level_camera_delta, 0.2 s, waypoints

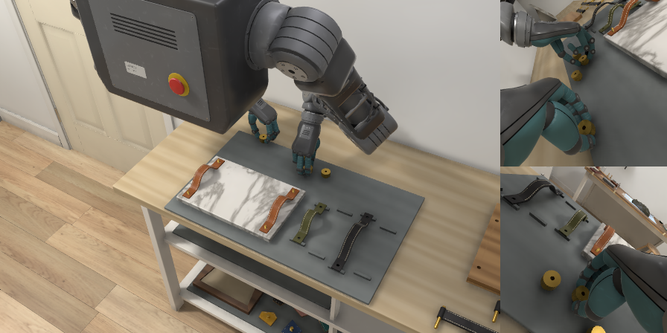R 109 1065 1116, 0 100 -1, -45 0 -89, 21, tips 16 29 124, 23 65 125, 6 65 125, -10 41 62. L -21 1064 1265, 1 100 0, -85 0 53, 21, tips 15 -29 124, 23 -64 125, 7 -65 125, -10 -40 62. Base. Camera 1094, -4 69 73, 100 6 0

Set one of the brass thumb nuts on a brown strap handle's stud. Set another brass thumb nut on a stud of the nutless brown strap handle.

R500500500500500500485t500505499i500498499m500498499r500501499 L500500500500500500485t500495499i500502500m500502499r500499499 B500500500
